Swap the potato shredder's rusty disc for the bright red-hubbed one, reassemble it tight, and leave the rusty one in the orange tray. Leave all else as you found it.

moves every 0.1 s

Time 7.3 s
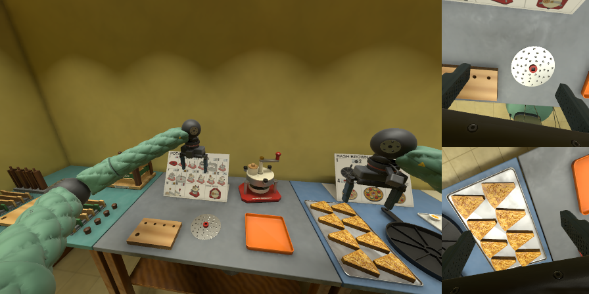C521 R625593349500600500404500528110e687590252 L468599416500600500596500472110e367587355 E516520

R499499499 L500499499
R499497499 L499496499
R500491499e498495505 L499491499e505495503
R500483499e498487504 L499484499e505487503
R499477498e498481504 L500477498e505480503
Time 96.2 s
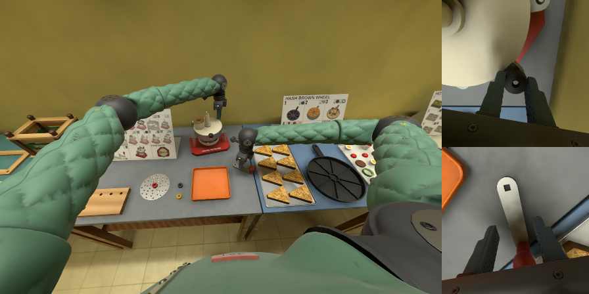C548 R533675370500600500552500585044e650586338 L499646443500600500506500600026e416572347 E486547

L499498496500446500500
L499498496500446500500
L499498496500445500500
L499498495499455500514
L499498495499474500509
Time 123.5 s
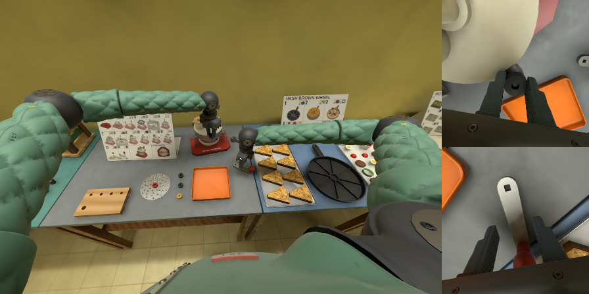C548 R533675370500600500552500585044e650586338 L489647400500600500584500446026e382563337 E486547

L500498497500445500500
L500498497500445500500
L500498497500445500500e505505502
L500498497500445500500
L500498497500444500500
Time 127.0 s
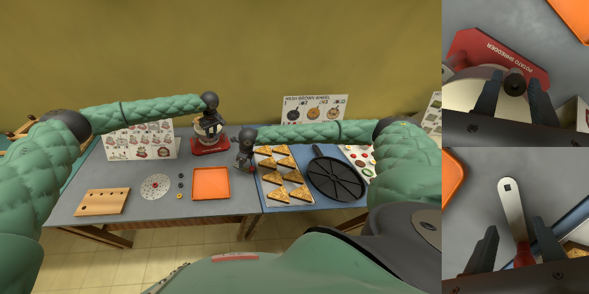C548 R533675371500600500552500585044e650586339 L489647399500600500411499454034e381576335 E486547

L499498499500554499500e505492504
L499498499501555500500
L500498499501554500500
L499498498500554500500
L499498499500554500500
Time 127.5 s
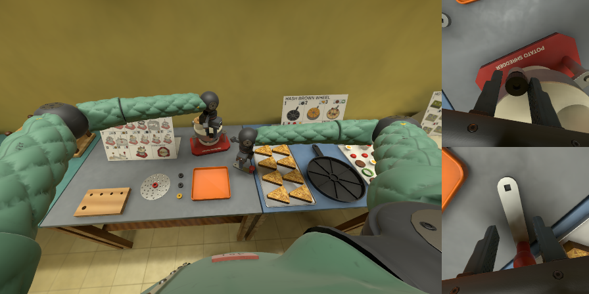C548 R533675371500600500552500585044e650586339 L489647399500600500409500541034e381572336 E486547

L499498499500555500500
L500498499500554500500
L500498499500555500500
L499498498500556500500
L499498498500555500500
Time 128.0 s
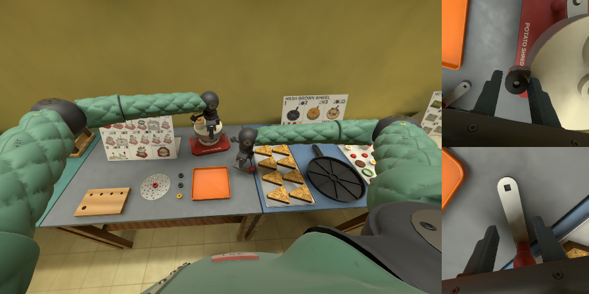C548 R533675371500600500552500585044e650586339 L489647399500600500499500600034e381568336 E486547

L499498499500554500500
L500498499500554500500
L500499499500555500500
L499499498500554500500e507497504
L499498498500555500500
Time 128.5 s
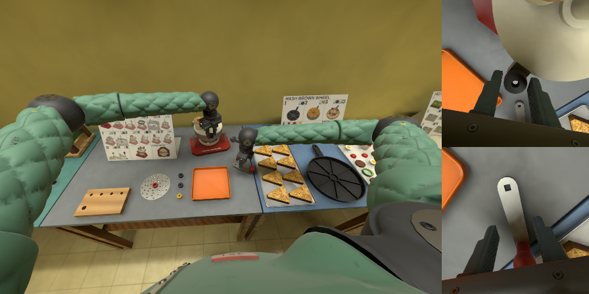C548 R533675371500600500552500585044e650586339 L489647399500600500584500555034e381565337 E486547

L499497499500555500500
L499498499500554500500
L499499499500555500500
L500499498500554500500
L500498498500547500466
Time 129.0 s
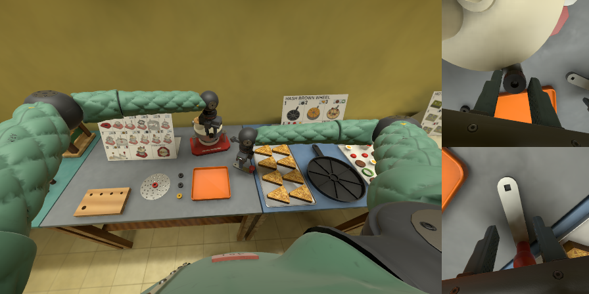C548 R533675371500600500552500585044e650586339 L489646400500600500590500456034e381563337 E486547

L499498499500527500500
L499499499
L500499498500501500500
hold
hold
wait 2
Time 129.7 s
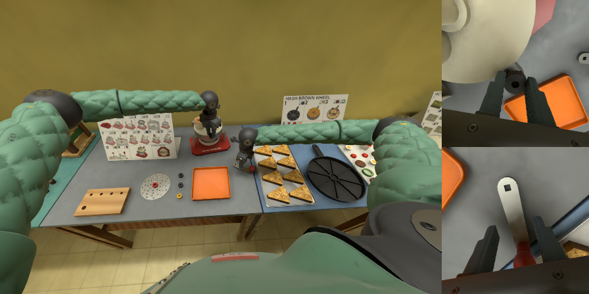C548 R533675371500600500552500585044e650586339 L489646400500600500577500436026e382563337 E486547

L500499498500477500500
L501499498500454500500e507505503
L500499497500445500500
L500499497500444500500
L500499498500444500500
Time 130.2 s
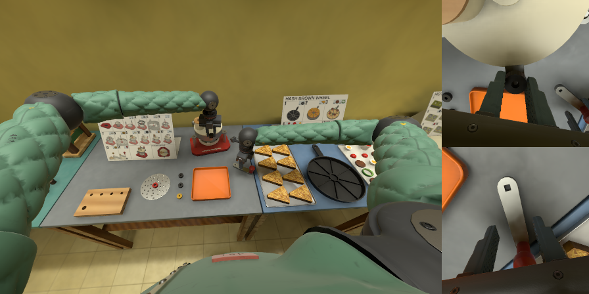C548 R533675371500600500552500585044e650586339 L489646400500600500600500502026e381564337 E486547

L500499497500444500500
L500499497500444500500
L500499497500444500500
L500499497500444500500e504507501
L500499497500444500500
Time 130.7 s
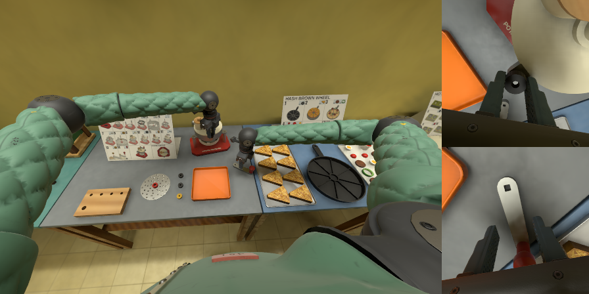C548 R533675371500600500552500585044e650586339 L489646400500600500559500581026e381566336 E486547

L500499497500444500500
L500499497500445500500
L500499497500445499500
L500499497500443499500
L500499497500443500500e504508501
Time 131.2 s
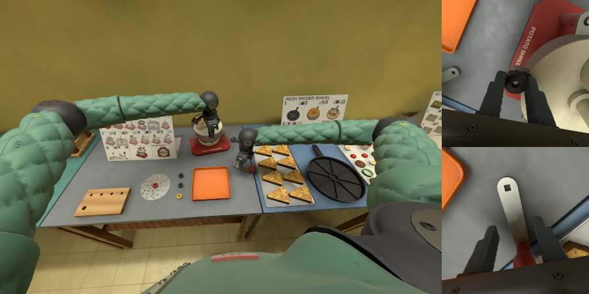C548 R533675370500600500552500585044e650587339 L489646400500600500462500592026e381570336 E486547

L500499497500444500500
L500499497500444500500
L500498497500445500500
L500498497500444500500
L500498497500443500500
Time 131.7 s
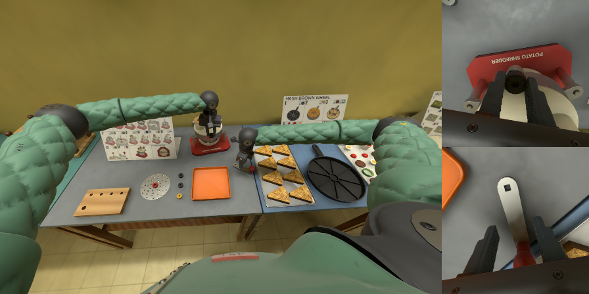C548 R533675370500600500552500585044e651586338 L489646400500600500400500505026e381573335 E486547

L500498497500445500500
L500498497500444500500e504510500
L500498497500445500500
L500498497500445500500
L500498497500444500500
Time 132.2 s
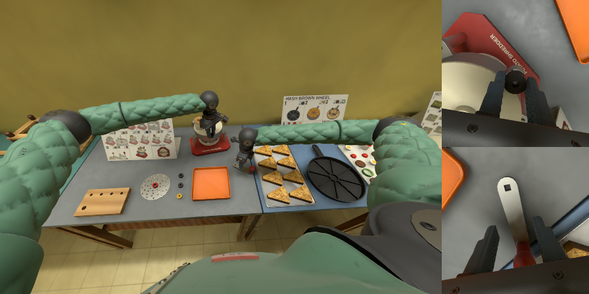C548 R533675370500600500552500585044e651586338 L489646400500600501444500417026e380578334 E486547

L501498497500446499515
L501498497500459499508
L501498497499480500500e506504502
hold
L499499499
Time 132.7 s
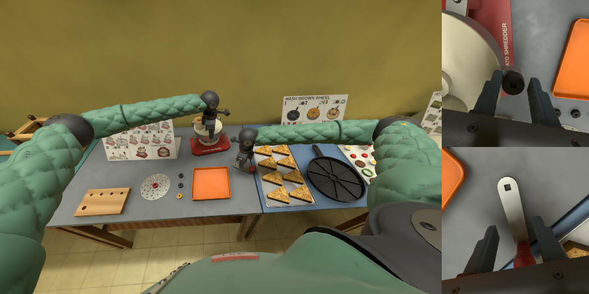C548 R533675371500600500552500585044e650586339 L489646399499600500496500400034e381580334 E486547

L498499499500513499500
L498499499500535499500
L499498499501550500500
L500498499501554500500
L500498499500554500500
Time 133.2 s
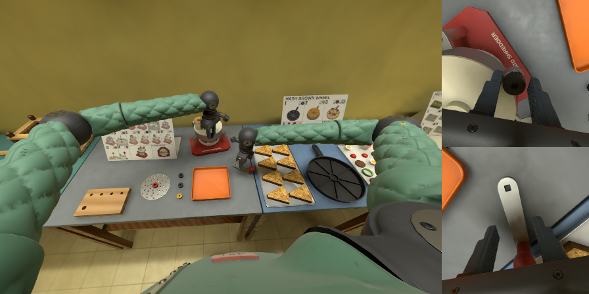C548 R533675371500600500552500585044e650586339 L489646399500600500445500416034e381578334 E486547

L499499498500555500500
L499498499500555500500
L499498499500555500500
L499499499500555500500e505492504
L499499498500554500500
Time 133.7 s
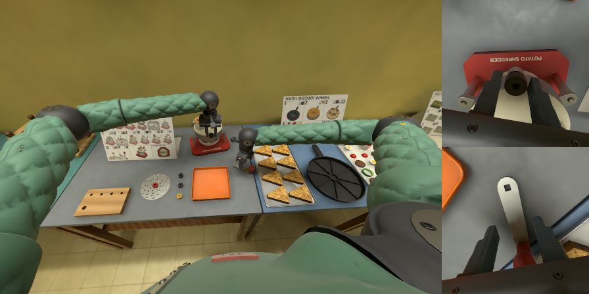C548 R533675371500600500552500585044e650586339 L489646399500600500401500513034e381573336 E486547

L500498498500554500500
L500498499500554500500
L499498499500555499500
L499498499500554499500
L499499498500554500500
